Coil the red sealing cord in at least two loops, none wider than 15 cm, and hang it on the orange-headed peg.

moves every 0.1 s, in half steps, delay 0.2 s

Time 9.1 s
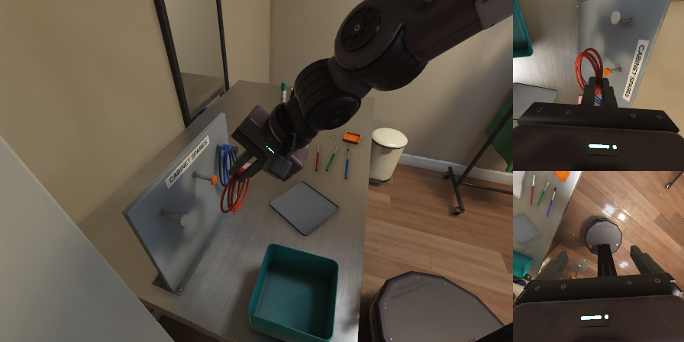C541 R645523413500600500595500531110e720458401 L488575334442579522426438528011e579470292

hold
hold
hold
hold
hold
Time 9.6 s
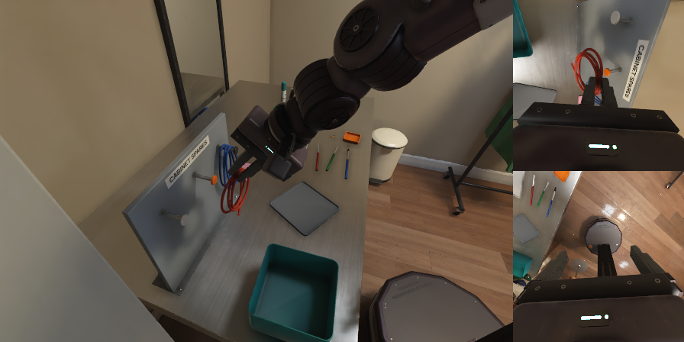C541 R645523413500600500595500531110e720458401 L488575334442579522426438528011e579470292

hold
L483502505
L462506511
L452506514
L451504516
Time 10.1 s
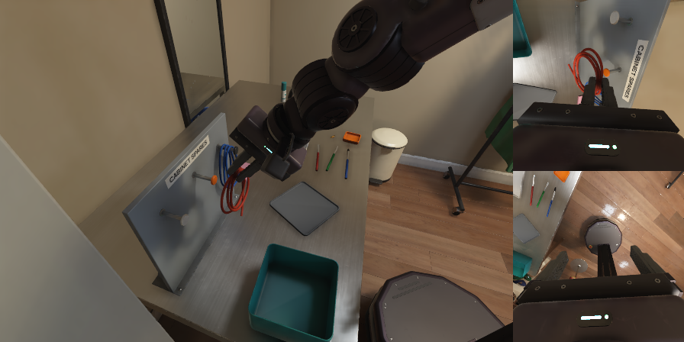C541 R645523413500600500595500531110e720458401 L486576335442579522426438528011e578471293

L453500516
L458498514
L468504505
L479514494
L489518484
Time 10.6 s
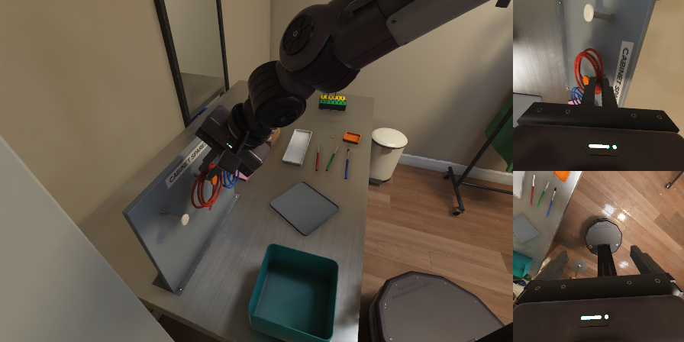C541 R645524413500600500595500531110e720458402 L472577339443579522426439528011e569478297

L495518483e488512508
L499510490
L503502497
hold
hold
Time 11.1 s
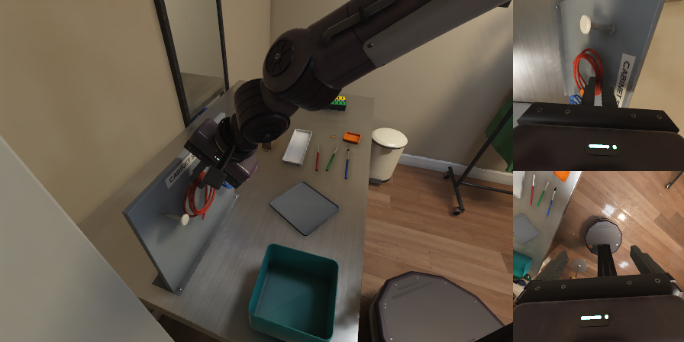C541 R645523413500600500595500531110e720458402 L468582337443579522426438528011e566481298

L504498499500500500511
hold
hold
hold
hold
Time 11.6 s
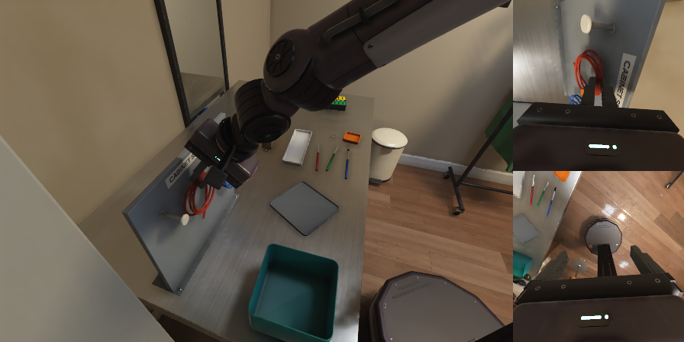C541 R645523413500600500595500531110e720458402 L469582337443579522426438528011e566481298

hold
L503496497
L509488495
L521474492500500500538
L530464489
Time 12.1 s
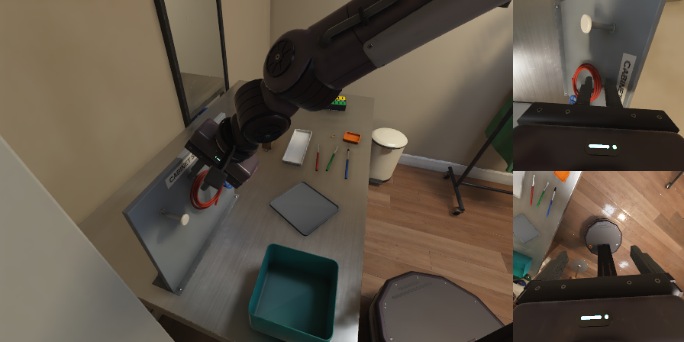C541 R645523413500600500595500531110e720458402 L469582337443579522426438528022e566481298

L537458485
L548454480
L562448476
L567446474
L566448475e567474464
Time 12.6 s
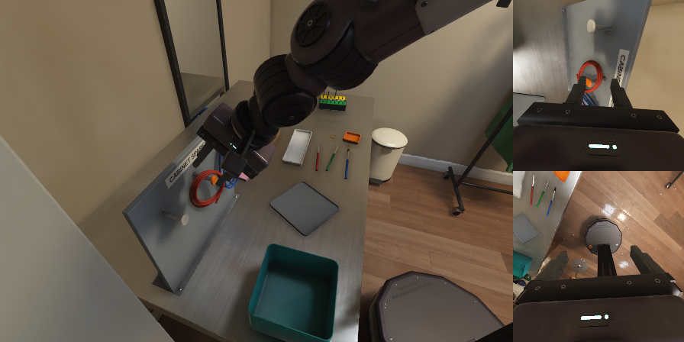C541 R645523413500600500595500531110e720458402 L477573334442579522426438528050e575473295

L556456479e556510434
L541470484e537544414
L524482489e518548434
Le502526472
hold
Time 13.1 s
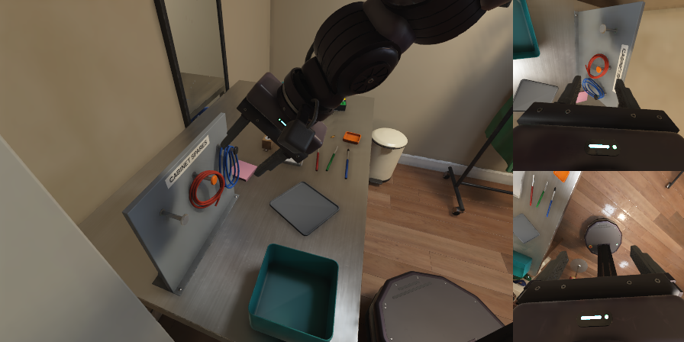C541 R645523413500600500595500531110e720458401 L493560328442579522426438528060e592470280

hold
hold
hold
hold
L505496494
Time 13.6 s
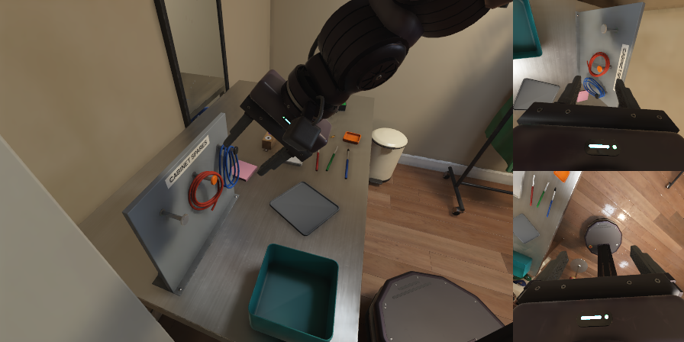C541 R645524414500600500595500531110e720458401 L493560328443579522426439528060e593474276

Le497506497
R502500499
hold
L504498499
hold
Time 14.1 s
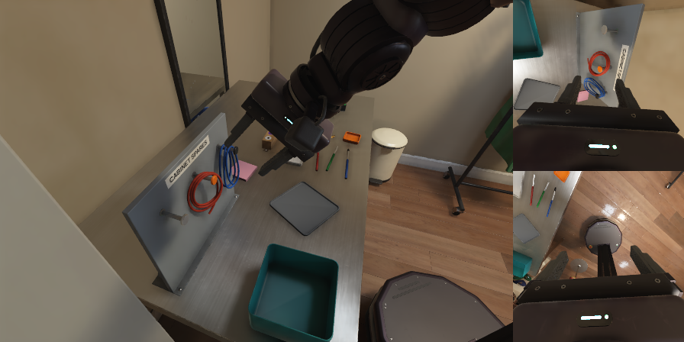C541 R645523413500600500595500531110e720458401 L493560327443579522426439528060e593474275

hold
hold
hold
hold
hold
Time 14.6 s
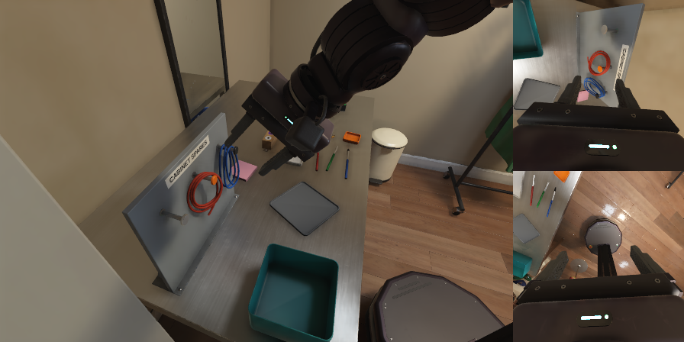C541 R645524413500600500595500531110e720458401 L494560327443579522426439528060e593474275

hold
hold
hold
hold
hold
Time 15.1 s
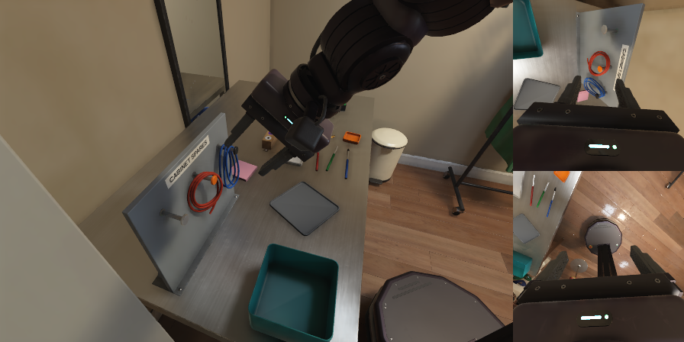C541 R645524413500600500595500531110e720458401 L494560327443579522426439528060e593474275

hold
hold
hold
hold
hold
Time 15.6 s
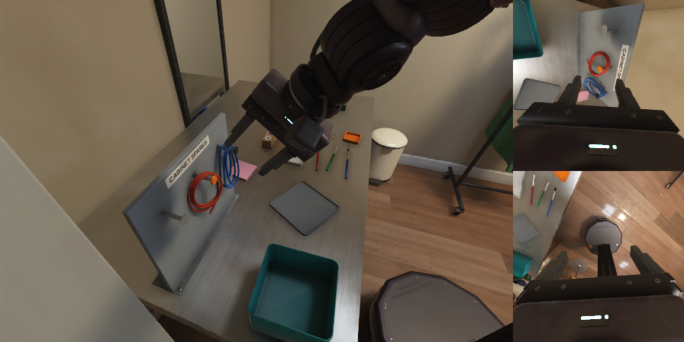C541 R645524413500600500595500531110e720458401 L494560327443579522426439528060e593474275

done
